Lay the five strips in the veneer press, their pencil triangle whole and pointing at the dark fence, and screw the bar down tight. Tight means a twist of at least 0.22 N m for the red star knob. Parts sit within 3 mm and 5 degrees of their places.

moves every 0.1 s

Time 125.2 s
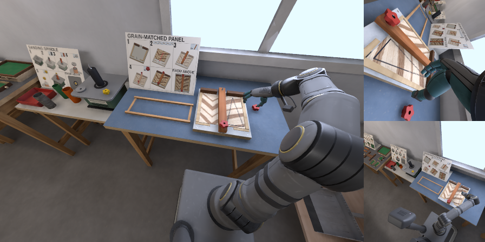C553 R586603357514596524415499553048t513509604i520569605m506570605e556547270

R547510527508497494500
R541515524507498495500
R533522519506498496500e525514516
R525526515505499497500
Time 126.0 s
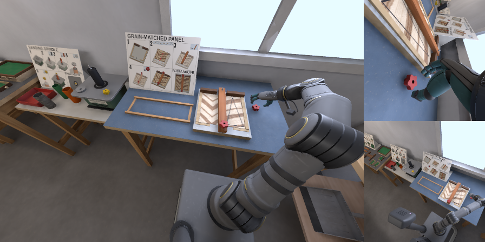C553 R602615366519592534414500550048t513509604i520569605m506570605e569555280

hold
R500500500
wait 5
R500507500
R500513500500499500500
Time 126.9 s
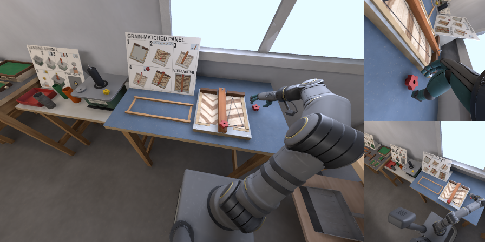C553 R602616366519592534413500550048t513509604i520569605m506570605e569555280

R500517500
R500516500t500503500i500497500m500497500
R500512500t500505500i500495500m500495500
R500508500t500505500
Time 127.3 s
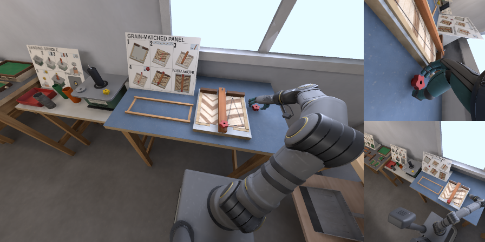C553 R602621366519592534413500549042t513512604i520566605m506567605e570556281

R500504501t500505500i500495500m500495500
Rt500504500i500495500m500495500
Rt500504500i500495500m500495500
R500500500t500504500i500495500m500495500
Rt500502500i500498500m500499500
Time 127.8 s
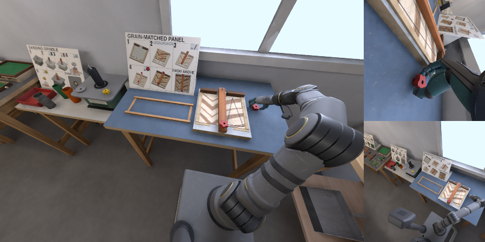C553 R602622366519592534413500549034t513515605i520561606m506561605e571556281

Rt501511498i500496499m500496498
Rt502519496i499492498m499493497
R500499500t502521495i499491498m499491497
R499493501t502521494i499489497m499490497
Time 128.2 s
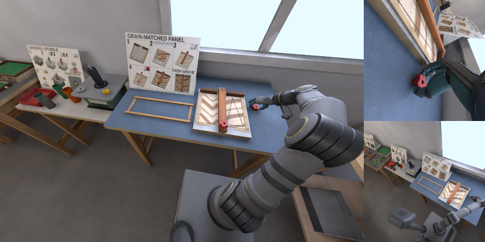C553 R602622366519592534413500550031t513517604i520561605m505561605e571556281

R498485502
R494474504t501520495
R490467506t501517496i499491498m500491498
R487461508t501514497i499493498m500493498
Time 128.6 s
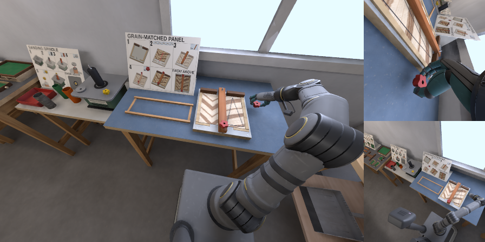C553 R601615367519592534413500550031t513517604i520560605m505560605e569555280

R487460509i499493499
R490471506
R494484503
R498494501
